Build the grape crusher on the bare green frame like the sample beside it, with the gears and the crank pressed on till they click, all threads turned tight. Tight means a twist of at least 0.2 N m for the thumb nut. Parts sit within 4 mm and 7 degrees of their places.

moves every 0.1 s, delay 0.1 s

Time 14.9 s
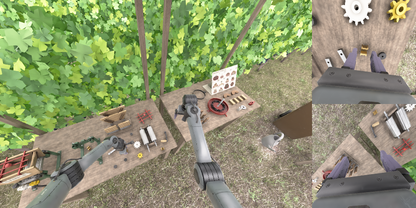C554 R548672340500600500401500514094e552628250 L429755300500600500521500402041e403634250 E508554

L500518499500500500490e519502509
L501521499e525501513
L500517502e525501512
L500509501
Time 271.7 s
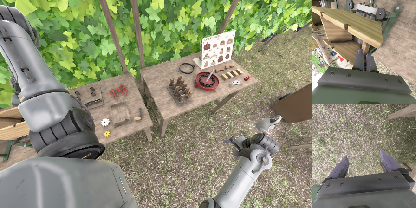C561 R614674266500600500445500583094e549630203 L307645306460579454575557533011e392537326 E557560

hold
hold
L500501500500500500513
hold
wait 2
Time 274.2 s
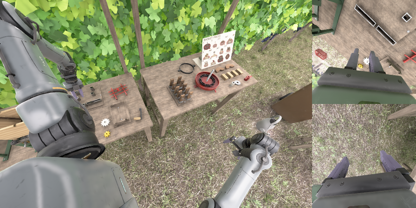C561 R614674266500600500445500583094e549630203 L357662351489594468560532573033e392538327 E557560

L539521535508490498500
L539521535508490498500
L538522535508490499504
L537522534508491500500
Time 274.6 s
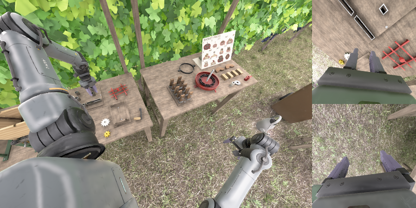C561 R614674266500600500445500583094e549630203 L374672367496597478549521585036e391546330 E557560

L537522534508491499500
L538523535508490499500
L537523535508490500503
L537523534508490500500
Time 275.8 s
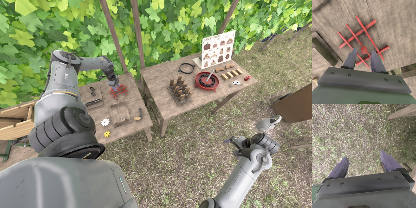C561 R614674266500600500445500583094e549630203 L405694397501600500522500598043e398578337 E557560

hold
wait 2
L500508500
L499517500501499501488
L500519499
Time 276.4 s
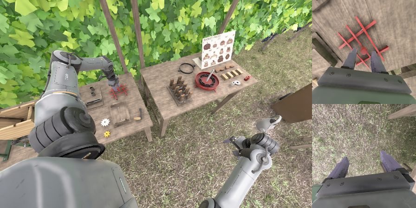C561 R614674266500600500445500583094e549630203 L405694397500600500522500598043e398579337 E557560

L500516500500500500500
L500509501
hold
hold
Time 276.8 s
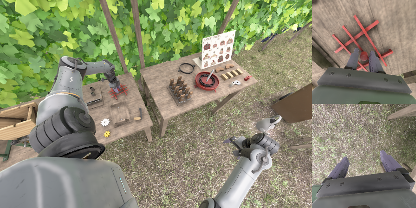C561 R614674266500600500445500583094e549630203 L405702397500600500522500598031e400585337 E557560

L500500500500500500469
L500500500
hold
hold
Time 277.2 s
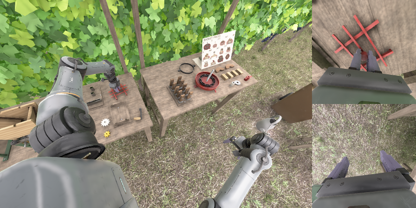C561 R614674266500600500445500583094e549630203 L405702397500600500522500598020e400585337 E557560

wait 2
L500493500
L500488500
L500490501
L500496500
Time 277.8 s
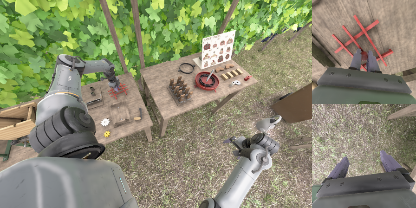C561 R614674266500600500445500583094e549630203 L405699397500600500522500598020e399583337 E557560

L500499499
hold
hold
hold
R500498500 L500498500
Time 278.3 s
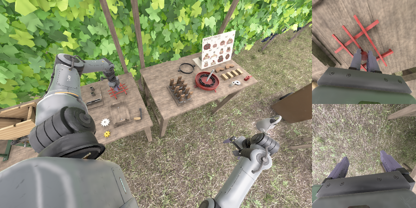C561 R614674266500600500445500583094e549630203 L405698397500600500522500598020e399582337 E557560

R500492500e500492500 L500492500e500491500
R500484500e500483500 L500483501e500483500
R500477501e500478501 L500476502e499476500
R500475501e500479501 L500475500e498475500
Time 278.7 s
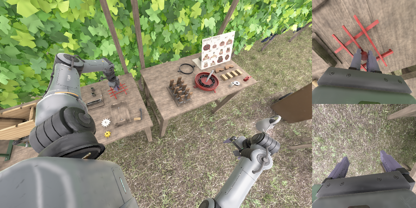C560 R620674271500600500444500583094e556630208 L410699400500600500521500598020e404582341 E557560

R500477500e500480500 L500476500e499477500
R500480500e500480500 L500479500e500479500
R500481500e500480500 L500481500e500481500
R500481500e500480500 L500482500e500481500
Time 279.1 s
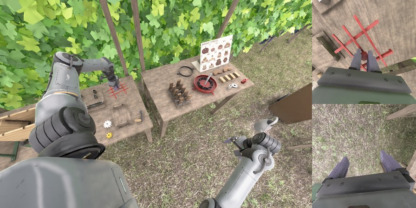C560 R613673271500600500447500585094e548631210 L407698407500600500524500597020e400581347 E557560

R500486500e500481499 L500485500e502485500
R500494500e500488499 L501492500
R500499500
hold
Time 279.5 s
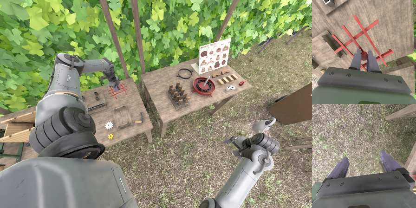C560 R617672270500600500446500584094e552628207 L410697403500600500523500597020e403580344 E557560

hold
hold
B500500501
B498497508
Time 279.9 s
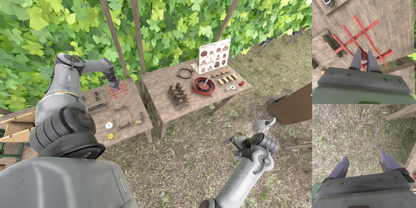C560 R617673270500600500446500584094e552628208 L410697403500600500523500597020e403581344 E557560

B496491521
B494483538
B493477552
B491473561
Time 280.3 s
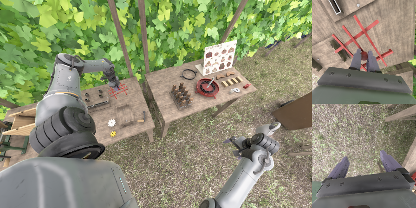C560 R616672271500600500444500583094e552628208 L406697401500600500521500598020e401581341 E557560

B490471566
B490471567
B491472563
B492475555
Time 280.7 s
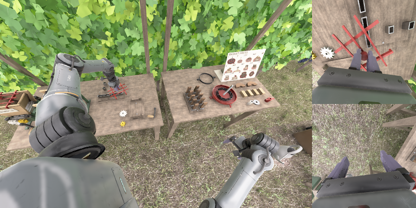C561 R616675270500600500443500582094e553630207 L405699398500600500520500598020e400583339 E557560

B494481544
B496488529
B498495512
hold
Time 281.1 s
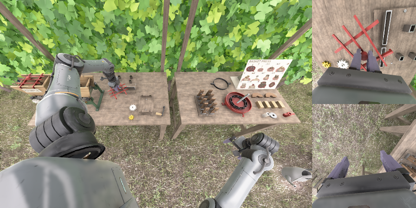C560 R617673271500600500445500584094e553628209 L409698403500600500522500598020e403581344 E557560

hold
hold
hold
hold
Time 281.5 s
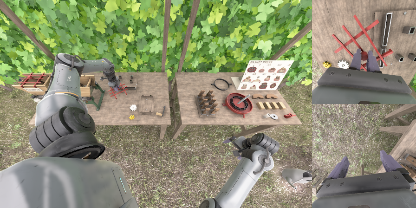C560 R618673270500600500446500584094e553629208 L411697404500600500523500597020e404581345 E557560

L496487500500502500500
L490472499500504500500
L485459499500506500500
L483453498500507500500
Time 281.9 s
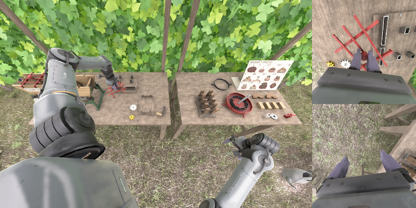C560 R618673271500600500446500584094e553629209 L408690404500600500527500596020e402575345 E557560

L482450498500507500500
L482449497499507500500
L482449497499508500500
L482450498500508500500
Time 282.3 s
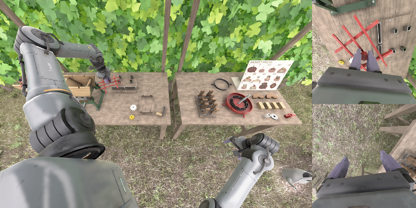C560 R618673270500600500446500584094e553629209 L400668403500600500538500593020e398555341 E557560

L481450498500507500500
L479452497500507500500
L471458496500508500500
L463466495499509500500
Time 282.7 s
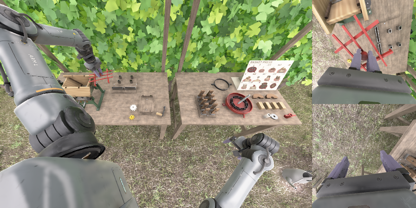C560 R618673271500600500446500584094e553629209 L391646402500600501548499588020e396538335 E557560

L455478494500508500500
L450490493500508500500
L447499492500508500500
L447505493500507500500
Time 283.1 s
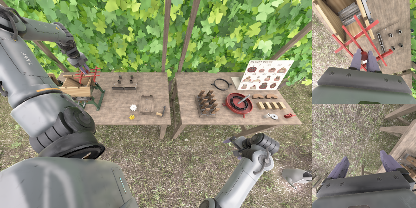C560 R618673270500600500446500584094e553629209 L371638399500600500559500581020e395533331 E557560

L448510493500507500500
L451513493500508501500
L457513494500507501500
L465513496501505500500
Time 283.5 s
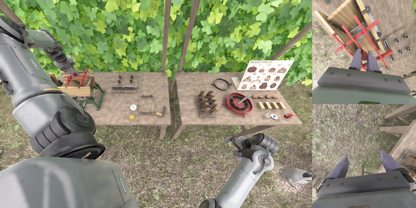C560 R618673270500600500446500584094e553629209 L349643395500600500568500573020e391540331 E557560

L478513498
L491513499500501501500
L498508500
hold
